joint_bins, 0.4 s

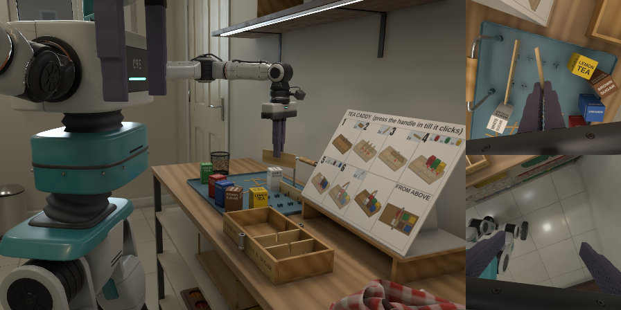R joints 165 74 -125 117 125 -115 45, 288 -359 416, 0 0 -100, 0 -100 0, 128. L joints 96 64 -98 95 92 -88 -7, 470 376 185, 1 0 -100, -61 -79 -1, 4. Torso joints 397. Base. Camera 454 -798 432, -11 97 -21, 99 11 1

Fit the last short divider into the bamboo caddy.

128 129 128 129 127 128 128 255 132 111 137 160 134 121 234 0 129 128 128 128
